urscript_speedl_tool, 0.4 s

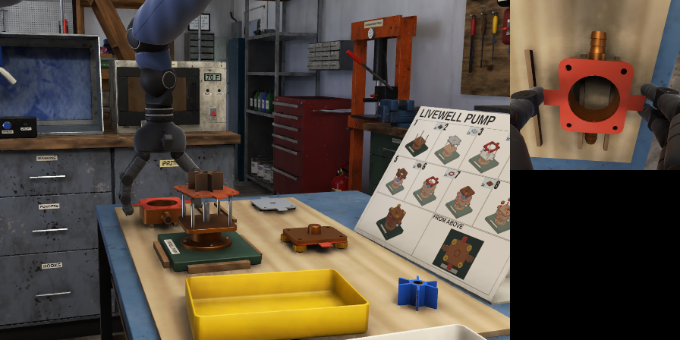R -201 280 1264, 1 100 0, -95 1 -31, 128, tips 0 -78 176, 15 72 178, -15 73 178. Base. Camera 331, 0 16 99, 100 -1 0

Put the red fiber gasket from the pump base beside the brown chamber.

speedl(in_tool([-0.002, 0.001, -0.033, 0.00, 0.00, 0.00]), a=5)
rq_move(3)
set_thumb([0.000, -0.029, 0.002])
set_index([0.000, 0.035, 0.003])
set_middle([0.000, 0.035, 0.003])
set_base([0.000, 0.000, 0.000])
